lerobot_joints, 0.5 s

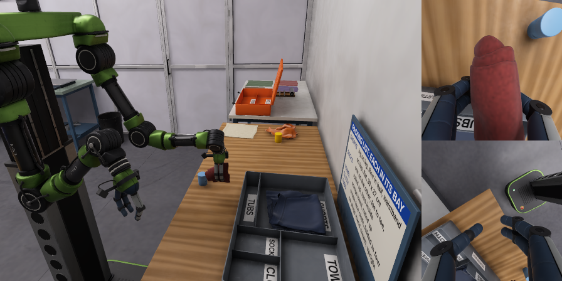R joints -4 -6 139 -18 -95 -160, 421 -234 302, 0 0 -100, -91 42 0, 30, tips 0 -24 145, 12 23 147, -12 23 146. L joints -2 20 76 -39 -96 -90, 590 275 131, 2 -1 -100, -4 100 -1, 27, tips 0 23 146, 12 -21 147, -12 -21 146. Torso joints 758. Base. Camera 839 -819 849, -23 88 -42, 97 24 -5
{"right_j1.pos": -3.6, "right_j2.pos": -6.4, "right_j3.pos": 138.8, "right_j4.pos": -17.9, "right_j5.pos": -95.3, "right_j6.pos": -159.6, "right_grip.pos": 24, "right_thumb_x.pos": 0.0, "right_thumb_y.pos": -24.3, "right_thumb_z.pos": 145.3, "right_index_x.pos": 11.5, "right_index_y.pos": 23.2, "right_index_z.pos": 146.6, "right_middle_x.pos": -11.5, "right_middle_y.pos": 23.0, "right_middle_z.pos": 146.4, "left_j1.pos": -1.5, "left_j2.pos": 19.5, "left_j3.pos": 76.3, "left_j4.pos": -39.4, "left_j5.pos": -95.9, "left_j6.pos": -89.8, "left_grip.pos": 22, "left_thumb_x.pos": 0.0, "left_thumb_y.pos": 23.4, "left_thumb_z.pos": 145.7, "left_index_x.pos": 11.5, "left_index_y.pos": -21.5, "left_index_z.pos": 146.6, "left_middle_x.pos": -11.5, "left_middle_y.pos": -20.7, "left_middle_z.pos": 146.3, "t1.pos": 757.7, "forward.pos": 0.0, "left.pos": 0.0, "turn_left.pos": 0.0}

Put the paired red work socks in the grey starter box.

{"right_j1.pos": -3.6, "right_j2.pos": -6.4, "right_j3.pos": 138.8, "right_j4.pos": -17.8, "right_j5.pos": -95.4, "right_j6.pos": -159.6, "right_grip.pos": 24, "right_thumb_x.pos": 0.0, "right_thumb_y.pos": -24.5, "right_thumb_z.pos": 145.3, "right_index_x.pos": 11.5, "right_index_y.pos": 23.8, "right_index_z.pos": 146.4, "right_middle_x.pos": -11.5, "right_middle_y.pos": 23.7, "right_middle_z.pos": 146.5, "left_j1.pos": -14.7, "left_j2.pos": 23.9, "left_j3.pos": 70.9, "left_j4.pos": -37.3, "left_j5.pos": -104.8, "left_j6.pos": -74.6, "left_grip.pos": 20, "left_thumb_x.pos": 0.0, "left_thumb_y.pos": 22.7, "left_thumb_z.pos": 145.5, "left_index_x.pos": 11.5, "left_index_y.pos": -20.3, "left_index_z.pos": 146.4, "left_middle_x.pos": -11.5, "left_middle_y.pos": -19.8, "left_middle_z.pos": 146.1, "t1.pos": 757.8, "forward.pos": 0.1, "left.pos": 0.1, "turn_left.pos": 0.0}
